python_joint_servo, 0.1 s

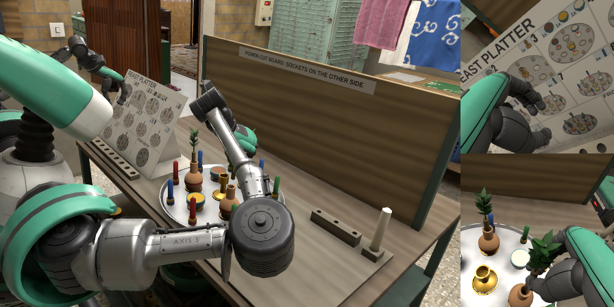R joints 118 47 -77 117 -109 91 -80, 533 -90 204, 14 34 -93, 91 -42 -2, 5, tips 15 36 125, 23 55 126, 6 57 126, -10 41 61, -21 40 55. L joints 116 97 -69 111 87 -87 20, 449 459 210, -1 1 -100, -99 -12 1, 25, tips 15 -27 124, 23 -67 126, 7 -67 125, -10 -40 66, -22 -39 60. Torso joints 156. Base. Camera -29 -672 620, 61 65 -45, 75 -65 7
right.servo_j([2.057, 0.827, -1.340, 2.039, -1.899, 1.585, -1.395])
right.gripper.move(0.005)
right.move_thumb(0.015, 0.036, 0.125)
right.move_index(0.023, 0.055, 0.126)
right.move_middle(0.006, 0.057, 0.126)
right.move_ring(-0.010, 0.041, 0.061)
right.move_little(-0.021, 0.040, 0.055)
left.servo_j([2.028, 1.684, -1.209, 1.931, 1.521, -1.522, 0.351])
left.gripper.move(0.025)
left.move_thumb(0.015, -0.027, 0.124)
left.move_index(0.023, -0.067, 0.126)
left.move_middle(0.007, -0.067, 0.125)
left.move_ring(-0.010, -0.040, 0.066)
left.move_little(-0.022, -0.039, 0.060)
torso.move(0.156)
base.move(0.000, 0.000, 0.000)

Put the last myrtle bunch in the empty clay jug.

right.servo_j([2.084, 0.813, -1.324, 2.026, -1.882, 1.617, -1.410])
right.gripper.move(0.000)
right.move_thumb(0.015, 0.041, 0.123)
right.move_index(0.024, 0.053, 0.125)
right.move_middle(0.006, 0.054, 0.124)
right.move_ring(-0.010, 0.040, 0.061)
left.servo_j([2.028, 1.683, -1.209, 1.931, 1.520, -1.523, 0.352])
left.gripper.move(0.026)
left.move_index(0.024, -0.067, 0.126)
left.move_middle(0.007, -0.067, 0.126)
left.move_little(-0.021, -0.039, 0.059)
